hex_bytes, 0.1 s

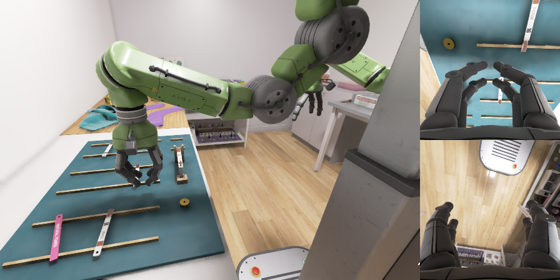R 385 234 738, 0 100 0, -89 0 -46, 126, tips 18 -74 147, 18 74 147, -18 74 147, -18 -74 147. L -159 291 381, 1 100 1, -98 1 -22, 9, tips 18 13 147, 18 -12 147, -18 -13 147, -18 13 146. Base. Camera 370, 1 44 90, 100 -2 0

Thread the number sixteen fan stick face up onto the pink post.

8008008008008008000008008008008008008008008008008008008008D28B6830800800800ECB800800800800800800800800800800800800800800800
